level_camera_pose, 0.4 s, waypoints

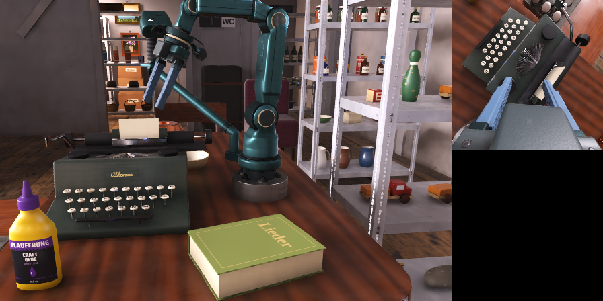R -172 113 889, -39 91 -15, -62 -14 77, 54. Camera 362, 0 26 97, 100 0 0
R457528472461591485438486577054

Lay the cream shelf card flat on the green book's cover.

R451529481465594492489504599054
